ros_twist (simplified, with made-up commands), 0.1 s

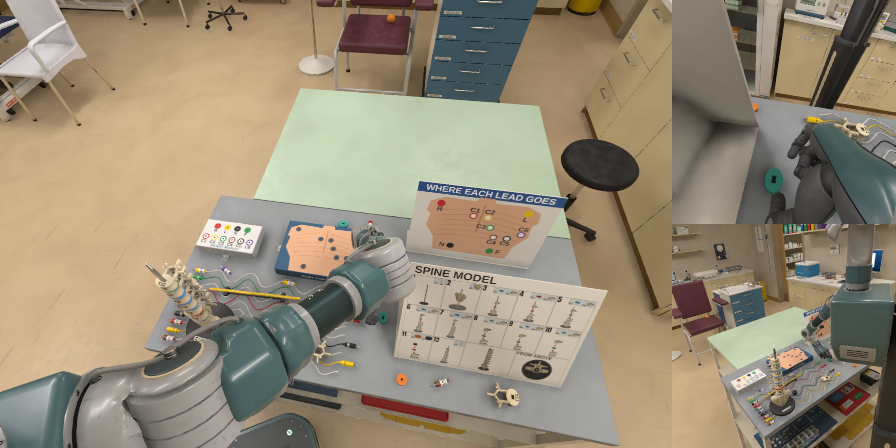R 257 -514 38, -30 -31 -90, -70 71 -1, 29, tips 16 17 107, 16 77 108, 6 43 75, -10 40 66, -21 39 59. Base. Camera -46 -316 969, 56 -15 -82, -33 -94 -5

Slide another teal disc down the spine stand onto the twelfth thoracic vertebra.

twist: {linear: {x: -0.009, y: -0.003, z: -0.016}, angular: {x: 0.00, y: 0.00, z: 0.00}}
gripper: {position: 0.029}
thumb: {thumb_x: 0.000, thumb_y: 0.000, thumb_z: 0.000}
index: {index_x: 0.000, index_y: 0.000, index_z: 0.000}
middle: {middle_x: 0.000, middle_y: 0.000, middle_z: 0.000}
ring: {ring_x: 0.000, ring_y: 0.000, ring_z: 0.000}
little: {little_x: 0.000, little_y: 0.000, little_z: 0.000}
cmd_vel: {linear: {x: 0.000, y: 0.000}, angular: {z: 0.00}}
